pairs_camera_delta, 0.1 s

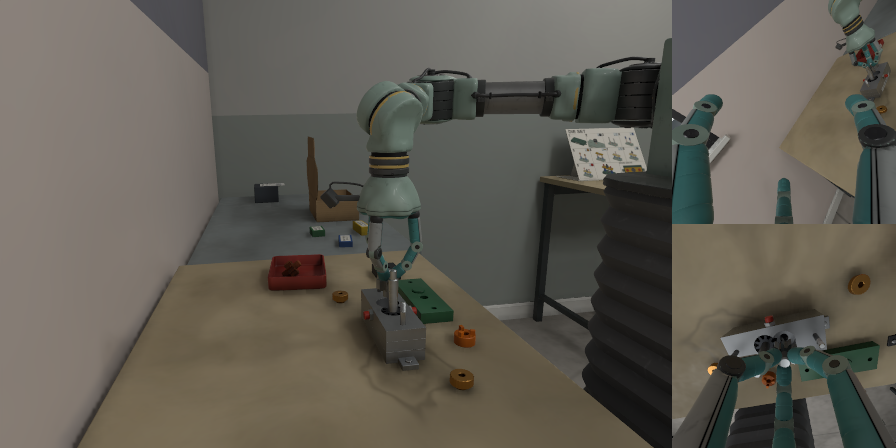R 82 72 696, 2 97 23, 55 -20 81, 9, tips 0 -12 146, 12 7 146, -10 6 146. L 272 -42 209, -89 2 46, 46 0 89, 142, tips 0 82 147, 71 -41 147, -71 -41 147. Base. Camera 337, -2 -97 -23

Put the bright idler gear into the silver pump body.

R: position x=+0 y=+2 z=+0 rotation rx=+1.3 ry=-0.1 rz=+0.1 grip=-9 thumb thumb_x=+0 thumb_y=+10 thumb_z=-5 index index_x=-13 index_y=-9 index_z=-8 middle middle_x=+13 middle_y=-8 middle_z=-8 | L: position x=+0 y=+0 z=+0 | base forward=+0 left=+0 turn_left=+0.0
